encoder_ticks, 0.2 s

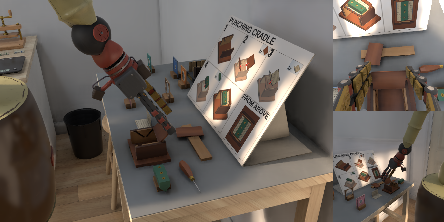R joints 11 -29 83 100 -41 -9 35, 492 -59 90, 54 0 -84, -6 -100 -4, 72. Torso joints 252. Camera 298 -777 509, 23 85 -47, 96 -29 -4
2172,1718,2992,3189,1584,1945,2451,72,252

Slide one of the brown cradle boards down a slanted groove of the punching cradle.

2162,1665,3049,3170,1603,1963,2416,65,252
